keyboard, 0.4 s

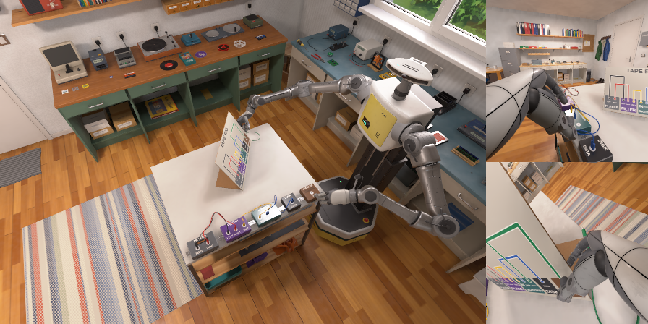R -18 1307 1260, 9 42 -90, -87 48 13, 11, tips 17 31 122, 18 70 123, 7 47 80, -11 43 72. L 358 1156 680, -54 71 45, 83 37 42, 14, tips 16 -29 122, 17 -73 124, 7 -47 80, -11 -44 71. Base. Camera 1408, -1 79 61, 100 2 0

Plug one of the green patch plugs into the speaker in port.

R> f1 s3 z2 ring 0 0 -1
